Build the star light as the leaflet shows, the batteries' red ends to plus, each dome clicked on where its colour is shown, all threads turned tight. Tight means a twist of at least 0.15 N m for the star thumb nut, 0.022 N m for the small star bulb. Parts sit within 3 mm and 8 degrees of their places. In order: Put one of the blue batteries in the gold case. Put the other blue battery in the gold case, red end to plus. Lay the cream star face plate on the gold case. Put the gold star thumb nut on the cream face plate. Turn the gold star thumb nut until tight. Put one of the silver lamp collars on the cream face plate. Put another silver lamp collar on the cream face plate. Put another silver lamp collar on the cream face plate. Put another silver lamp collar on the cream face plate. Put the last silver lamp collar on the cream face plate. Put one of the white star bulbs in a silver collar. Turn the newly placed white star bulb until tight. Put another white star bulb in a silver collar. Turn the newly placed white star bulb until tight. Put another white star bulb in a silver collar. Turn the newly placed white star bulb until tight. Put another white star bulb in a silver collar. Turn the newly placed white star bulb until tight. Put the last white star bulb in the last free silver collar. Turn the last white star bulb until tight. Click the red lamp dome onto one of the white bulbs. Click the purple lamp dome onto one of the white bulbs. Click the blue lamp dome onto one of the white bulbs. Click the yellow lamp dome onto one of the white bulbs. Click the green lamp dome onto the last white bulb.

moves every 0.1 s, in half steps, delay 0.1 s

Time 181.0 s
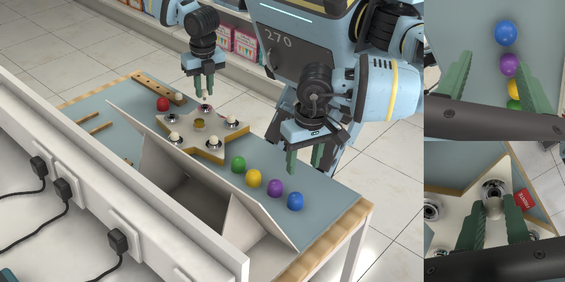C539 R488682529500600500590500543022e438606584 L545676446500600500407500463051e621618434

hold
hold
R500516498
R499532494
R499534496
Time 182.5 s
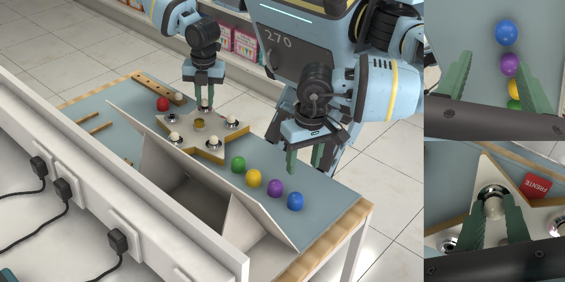C539 R488689528500600500592500461022e438610581 L545676446500600500407500463051e621619434

R498504499502618500500e500496500
R498504499500618500500
R498504499500618500500e500498500
R498504499502618500500
R498504500502618500500e500496500
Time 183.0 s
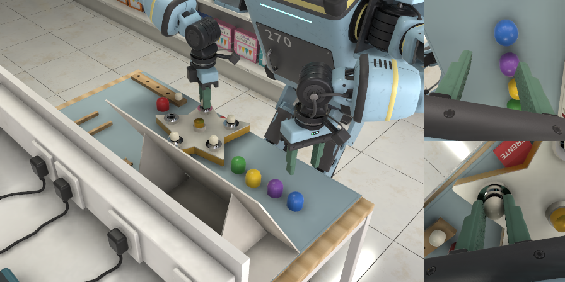C539 R488689528500600500509500400022e438609581 L545677446500600500407500463051e621619434

R498504500500618500500
R498504500500618500500
R498504500502618500500e500496498
R498504500501618498500
R498504500502618500500
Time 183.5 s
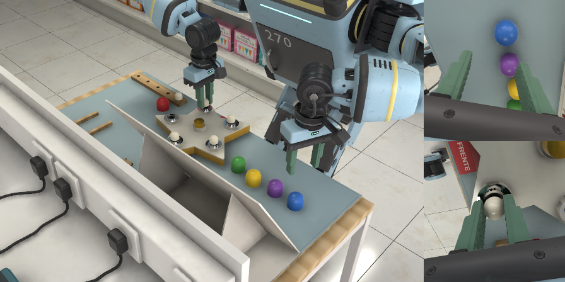C539 R488689528500600500423500437022e438608581 L545677446500600500407500463051e621619434

R498504500502618500500e500496498
R499504502502618500500
R499504502502616500500
R499504502501616498500e500500500
R499504502501618498500
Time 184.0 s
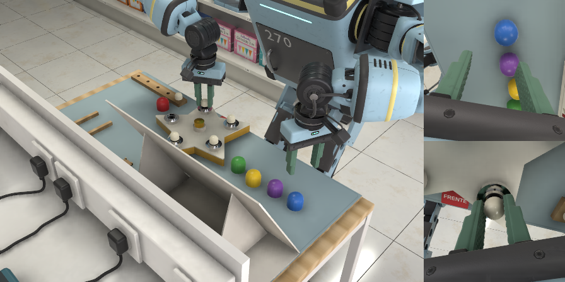C539 R488689528500600500412500548022e438608581 L545676446500600500407500463051e621618434

R499504502502618500500e502494500
R499504502502618500500
R500504502502618500500
R500504502501618498500e503496497
R500504500501610498500
